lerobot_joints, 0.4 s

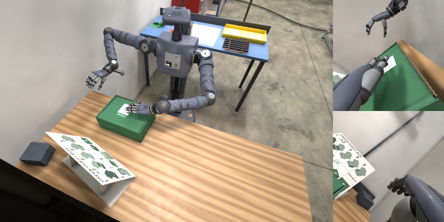R joints 15 98 -32 131 -21 -46 102, 539 -400 206, 77 -19 -61, 63 10 77, 85, tips 15 -3 125, 21 97 126, 4 97 126, -12 97 121, -28 96 107. L joints 72 22 -68 77 106 -58 -47, 569 -51 107, 2 -30 -95, -1 95 -30, 27, tips 56 -104 74, 26 -142 97, 2 -149 106, -18 -145 97, -40 -123 85. Torso joints 604. Base. Camera 1160 327 962, -61 -21 -76, -35 94 2
{"right_j1.pos": 15.4, "right_j2.pos": 98.0, "right_j3.pos": -32.2, "right_j4.pos": 130.6, "right_j5.pos": -20.7, "right_j6.pos": -45.6, "right_j7.pos": 102.0, "right_grip.pos": 88, "right_thumb_x.pos": 14.7, "right_thumb_y.pos": -3.3, "right_thumb_z.pos": 124.5, "right_index_x.pos": 21.3, "right_index_y.pos": 96.7, "right_index_z.pos": 125.7, "right_middle_x.pos": 4.3, "right_middle_y.pos": 96.6, "right_middle_z.pos": 125.8, "right_ring_x.pos": -12.3, "right_ring_y.pos": 97.4, "right_ring_z.pos": 121.4, "right_little_x.pos": -27.5, "right_little_y.pos": 95.8, "right_little_z.pos": 106.6, "left_j1.pos": 71.7, "left_j2.pos": 22.0, "left_j3.pos": -68.0, "left_j4.pos": 77.4, "left_j5.pos": 106.2, "left_j6.pos": -58.3, "left_j7.pos": -46.9, "left_grip.pos": 28, "left_thumb_x.pos": 55.7, "left_thumb_y.pos": -103.6, "left_thumb_z.pos": 74.4, "left_index_x.pos": 26.3, "left_index_y.pos": -142.5, "left_index_z.pos": 97.1, "left_middle_x.pos": 2.1, "left_middle_y.pos": -149.4, "left_middle_z.pos": 106.5, "left_ring_x.pos": -17.9, "left_ring_y.pos": -145.3, "left_ring_z.pos": 97.4, "left_little_x.pos": -39.9, "left_little_y.pos": -123.1, "left_little_z.pos": 84.6, "t1.pos": 604.5, "forward.pos": 0.0, "left.pos": 0.0, "turn_left.pos": 0.0}

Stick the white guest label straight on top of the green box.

{"right_j1.pos": 15.4, "right_j2.pos": 98.0, "right_j3.pos": -32.2, "right_j4.pos": 130.5, "right_j5.pos": -20.7, "right_j6.pos": -45.6, "right_j7.pos": 102.1, "right_grip.pos": 88, "right_thumb_x.pos": 14.8, "right_thumb_y.pos": -3.6, "right_thumb_z.pos": 124.4, "right_index_x.pos": 21.3, "right_index_y.pos": 96.9, "right_index_z.pos": 125.6, "right_middle_x.pos": 4.3, "right_middle_y.pos": 96.8, "right_middle_z.pos": 125.8, "right_ring_x.pos": -12.3, "right_ring_y.pos": 97.0, "right_ring_z.pos": 121.2, "right_little_x.pos": -28.1, "right_little_y.pos": 98.0, "right_little_z.pos": 105.6, "left_j1.pos": 72.6, "left_j2.pos": 26.7, "left_j3.pos": -66.5, "left_j4.pos": 81.0, "left_j5.pos": 108.3, "left_j6.pos": -60.7, "left_j7.pos": -46.4, "left_grip.pos": 30, "left_thumb_x.pos": 55.8, "left_thumb_y.pos": -103.6, "left_thumb_z.pos": 74.4, "left_index_x.pos": 26.3, "left_index_y.pos": -142.8, "left_index_z.pos": 96.6, "left_middle_x.pos": 4.0, "left_middle_y.pos": -153.1, "left_middle_z.pos": 102.7, "left_ring_x.pos": -17.8, "left_ring_y.pos": -144.6, "left_ring_z.pos": 98.0, "left_little_x.pos": -40.0, "left_little_y.pos": -123.0, "left_little_z.pos": 84.4, "t1.pos": 603.9, "forward.pos": -0.1, "left.pos": 0.0, "turn_left.pos": 0.0}
